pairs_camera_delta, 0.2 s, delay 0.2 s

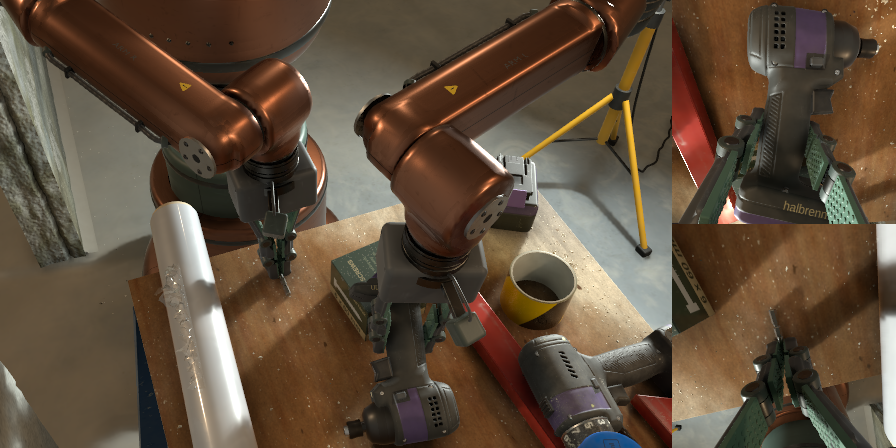R -78 51 903, -2 66 75, -93 26 -26, 3. L 78 127 772, -8 59 80, -100 -2 -8, 42. Camera 731, 2 -66 -75

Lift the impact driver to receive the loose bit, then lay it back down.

R: position x=-2 y=-17 z=-21 rotation rx=-0.4 ry=+0.0 rz=-0.4 grip=-3 | L: position x=-1 y=-18 z=-21 rotation rx=-0.2 ry=+0.3 rz=+0.4 grip=-9
